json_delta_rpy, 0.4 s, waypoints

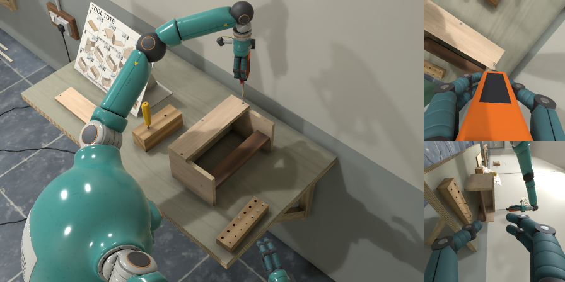R 450 -195 156, -3 100 2, -1 -2 100, 41, tips 0 -30 145, 12 28 147, -12 28 147. L 581 382 323, 2 -1 -100, 50 87 0, 35, tips 0 26 145, 12 -26 146, -12 -26 146. Base. Camera 105 -963 1605, 17 63 -76, 96 -29 -3

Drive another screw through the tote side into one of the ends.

{"right": {"position": {"x": -0.2, "y": -0.1, "z": 0.1}, "thumb": {"thumb_x": 0.0, "thumb_y": -0.2, "thumb_z": 0.7}, "index": {"index_x": 0.0, "index_y": 0.1, "index_z": -0.1}, "middle": {"middle_x": 0.0, "middle_y": 0.1, "middle_z": -0.1}}, "left": {"position": {"x": -0.8, "y": -0.3, "z": -4.1}, "grip": 0.16, "thumb": {"thumb_x": 0.0, "thumb_y": -36.1, "thumb_z": -17.3}, "index": {"index_x": 0.0, "index_y": 28.5, "index_z": -10.3}, "middle": {"middle_x": 0.0, "middle_y": 30.0, "middle_z": -12.0}}}
